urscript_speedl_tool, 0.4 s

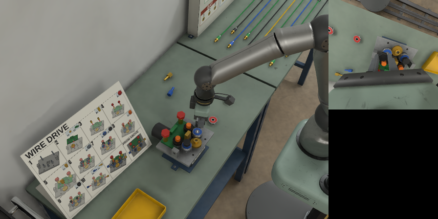R 124 1082 824, 0 100 0, -21 1 -98, 25. Base. Camera 1249, -1 78 63, 100 1 0

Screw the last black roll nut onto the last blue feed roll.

speedl(in_tool([-0.022, 0.029, 0.033, 0.00, -0.01, -0.27]), a=5)
rq_move(253)
set_base([0.000, 0.000, 0.000])
